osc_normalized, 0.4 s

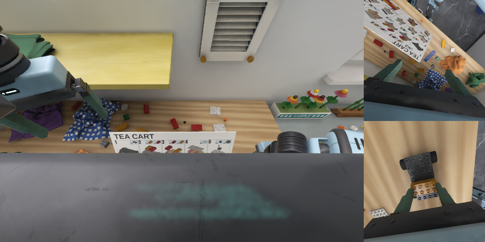R 254 -329 63, 0 1 -100, -100 -1 0, 57. L 258 233 403, 0 -1 -100, -40 92 -1, 110. Base. Head 0 57. Camera 119 0 621, 55 0 -84, 0 -100 0

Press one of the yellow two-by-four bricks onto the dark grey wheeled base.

[0.006, 0.001, 0.013, 0.000, 0.000, 0.000, 0.25, 0.000, 0.000, 0.000, 0.000, 0.000, 0.000, -1.00, 0.000, 0.000, 0.000, 0.000, 0.000]
